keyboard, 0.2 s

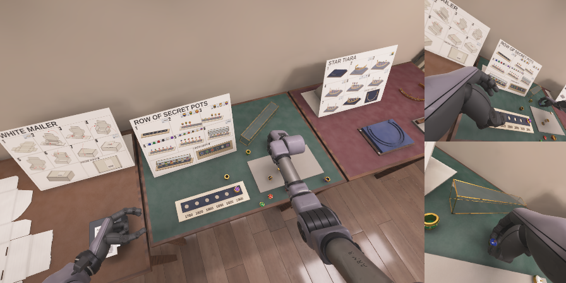R 296 855 466, 0 100 0, -4 0 100, 12, tips 15 34 124, 22 63 125, 5 60 125, -12 41 57, -27 39 52. L -226 641 82, 83 43 35, 47 -23 -85, 48, tips 15 -16 124, 23 -78 126, 5 -78 125, -11 -40 66, -27 -38 59. Base. Head -17 60. Camera 877, 0 87 50, 100 0 0

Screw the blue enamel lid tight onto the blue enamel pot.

R> d15 r15 s11 e1 x12 ring 0 1 -1
